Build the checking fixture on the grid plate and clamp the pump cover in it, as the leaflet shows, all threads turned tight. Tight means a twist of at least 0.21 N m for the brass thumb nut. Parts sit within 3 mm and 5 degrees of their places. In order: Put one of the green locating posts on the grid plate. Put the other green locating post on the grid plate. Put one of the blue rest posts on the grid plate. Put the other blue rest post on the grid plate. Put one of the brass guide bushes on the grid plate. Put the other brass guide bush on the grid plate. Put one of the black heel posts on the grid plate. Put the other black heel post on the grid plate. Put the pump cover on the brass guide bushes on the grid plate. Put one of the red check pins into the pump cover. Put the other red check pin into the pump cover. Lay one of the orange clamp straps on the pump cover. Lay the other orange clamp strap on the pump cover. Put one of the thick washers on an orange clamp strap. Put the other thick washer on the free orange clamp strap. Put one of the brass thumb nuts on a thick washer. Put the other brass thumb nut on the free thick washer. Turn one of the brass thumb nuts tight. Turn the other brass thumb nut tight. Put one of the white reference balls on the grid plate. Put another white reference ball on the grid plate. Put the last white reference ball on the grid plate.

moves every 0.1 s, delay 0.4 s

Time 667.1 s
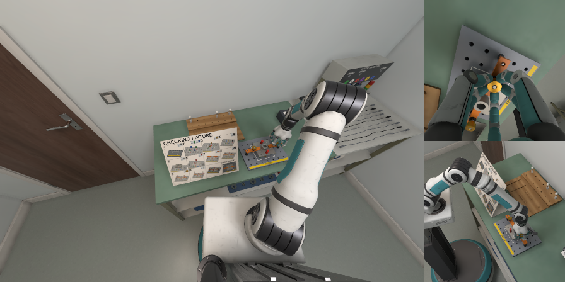C554 R606690385500600500475500403023t500482646i518494646m511516646r488516646l482494646e573557319

R500500499500496500500t500499500i501500500m500500499r500500499l499500500
R500500499500493500500m500500499
R500500499500478500500t500499499i501500499m501501499r500501499
R500499499500460500500t500498500i502499500m502502500r499502500l498500500
R500499499500450500500t500497499i503498499m502503500r498503500l497499499
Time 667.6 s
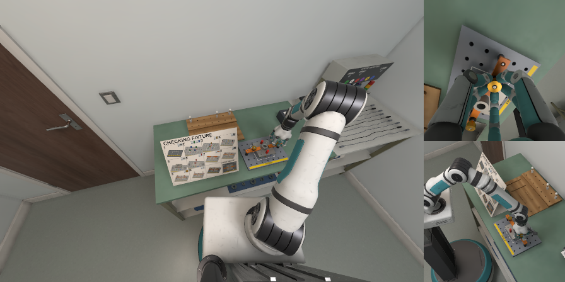C554 R606690385500600500475500403025t500481647i519494646m512517646r488517646l481494646e573557319

R500499499500448500500t500498500i502499500m501502500l497499499
R500499499500447500500t500498500m500500501r500501500
R500499499500447500500i501500501m500500501l499500501
R500499499500448501500t500498501i501500501m501500501r500500501l499500501
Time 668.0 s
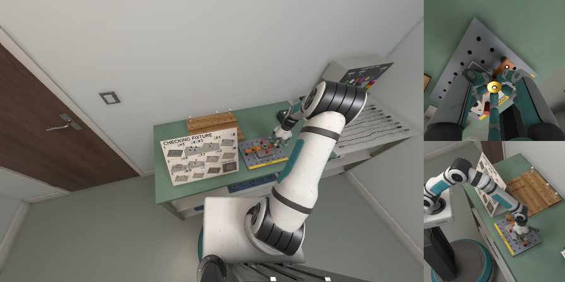C554 R606690385500600499509499400028t500479646i520494646m513518646r487518646l480494646e573557319

R500499499500448501500i501500501
R500499499500448500500t500499500
R500499499500448500500i501500500
R500499499500447500500l500499500
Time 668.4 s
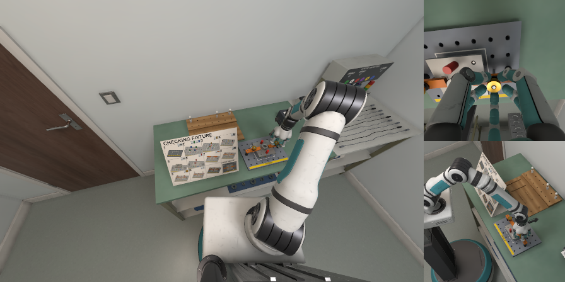C554 R606690385501600499577499436032t500476646i522493646m514520646r486520646l477493646e573557319

R500499499500447501500
R500499499500448501500
R500500499500448500500
R500499499500448500500
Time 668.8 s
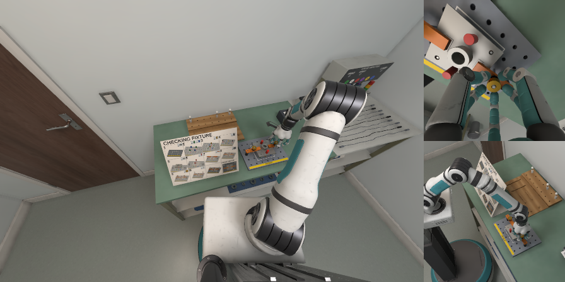C554 R606690385500600500600500510034t500475647i524492647m515520647r485520647l476493646e573557319

R499499499500448500500
R500499499500448500500
R500499499500447500500
R500499499500447500500
